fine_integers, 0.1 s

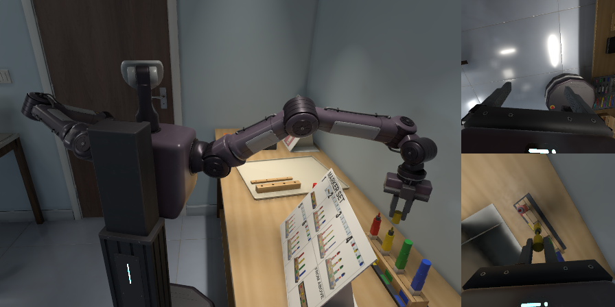R 24 -789 199, 0 0 -100, -29 -96 0, 21. L 404 380 3, 0 0 -100, 0 -100 0, 110. Base. Camera -757 -399 706, 90 14 -41, 17 -99 2
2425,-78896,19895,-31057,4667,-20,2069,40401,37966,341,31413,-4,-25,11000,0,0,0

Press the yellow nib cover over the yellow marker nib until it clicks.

2498,-78853,18797,-31075,4677,6,1247,40404,37985,329,31416,-3,-28,11000,-2,-2,0
